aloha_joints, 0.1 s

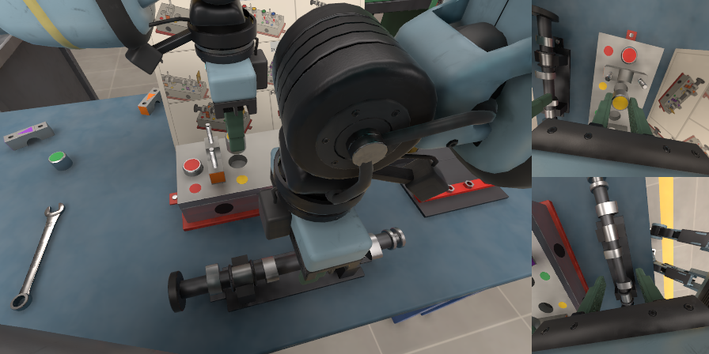R joints 143 16 -94 122 -71 81 -9, 340 -13 944, 0 0 -100, -93 -37 0, 54. L joints 136 27 -88 100 104 -97 5, 487 93 980, -1 1 -100, 94 35 0, 28. Torso joints 337. Base. Head 8 51. Camera 212 10 1232, 62 8 -78, 13 -99 0
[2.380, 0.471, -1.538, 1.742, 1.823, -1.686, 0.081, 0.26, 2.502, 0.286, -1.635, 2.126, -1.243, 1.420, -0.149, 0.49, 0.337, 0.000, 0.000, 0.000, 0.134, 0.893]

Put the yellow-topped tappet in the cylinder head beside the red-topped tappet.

[2.361, 0.474, -1.546, 1.753, 1.804, -1.672, 0.084, 0.00, 2.501, 0.286, -1.636, 2.125, -1.243, 1.420, -0.150, 0.49, 0.337, 0.000, 0.000, 0.000, 0.134, 0.892]
